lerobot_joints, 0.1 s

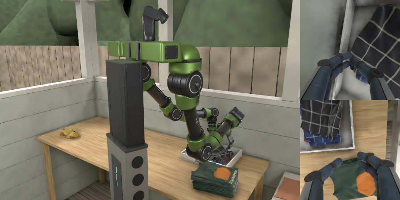R joints -10 12 103 44 -110 93, 517 -65 987, 13 5 -99, 38 -93 0, 34, tips 0 -26 145, 12 25 147, -12 25 147. L joints -2 34 52 17 -98 24, 698 167 881, 42 -2 -91, -82 -42 -38, 0, tips 0 9 147, 12 -7 148, -12 -6 148. Torso joints 717. Base. Camera -591 -1079 1659, 48 84 -25, 86 -50 -2
{"right_j1.pos": -10.4, "right_j2.pos": 11.8, "right_j3.pos": 102.9, "right_j4.pos": 43.6, "right_j5.pos": -110.0, "right_j6.pos": 92.6, "right_grip.pos": 27, "right_thumb_x.pos": 0.0, "right_thumb_y.pos": -26.5, "right_thumb_z.pos": 145.5, "right_index_x.pos": 11.5, "right_index_y.pos": 25.1, "right_index_z.pos": 146.9, "right_middle_x.pos": -11.5, "right_middle_y.pos": 24.7, "right_middle_z.pos": 146.7, "left_j1.pos": -2.0, "left_j2.pos": 34.2, "left_j3.pos": 52.0, "left_j4.pos": 17.1, "left_j5.pos": -97.7, "left_j6.pos": 23.5, "left_grip.pos": 0, "left_thumb_x.pos": 0.0, "left_thumb_y.pos": 8.8, "left_thumb_z.pos": 147.0, "left_index_x.pos": 11.5, "left_index_y.pos": -7.2, "left_index_z.pos": 147.6, "left_middle_x.pos": -11.5, "left_middle_y.pos": -5.9, "left_middle_z.pos": 147.7, "t1.pos": 716.9, "forward.pos": 0.0, "left.pos": 0.0, "turn_left.pos": 0.0}

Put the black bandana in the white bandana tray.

{"right_j1.pos": -10.4, "right_j2.pos": 11.8, "right_j3.pos": 102.9, "right_j4.pos": 43.6, "right_j5.pos": -110.0, "right_j6.pos": 92.6, "right_grip.pos": 27, "right_thumb_x.pos": 0.0, "right_thumb_y.pos": -25.9, "right_thumb_z.pos": 145.9, "right_index_x.pos": 11.5, "right_index_y.pos": 25.8, "right_index_z.pos": 147.1, "right_middle_x.pos": -11.5, "right_middle_y.pos": 24.6, "right_middle_z.pos": 146.8, "left_j1.pos": -3.5, "left_j2.pos": 34.4, "left_j3.pos": 49.4, "left_j4.pos": 13.7, "left_j5.pos": -93.1, "left_j6.pos": 22.3, "left_grip.pos": 0, "left_thumb_x.pos": 0.0, "left_thumb_y.pos": -4.2, "left_thumb_z.pos": 141.3, "left_index_x.pos": 11.5, "left_index_y.pos": 2.2, "left_index_z.pos": 143.3, "left_middle_x.pos": -11.5, "left_middle_y.pos": 4.6, "left_middle_z.pos": 143.0, "t1.pos": 716.9, "forward.pos": -0.1, "left.pos": 0.1, "turn_left.pos": 0.0}
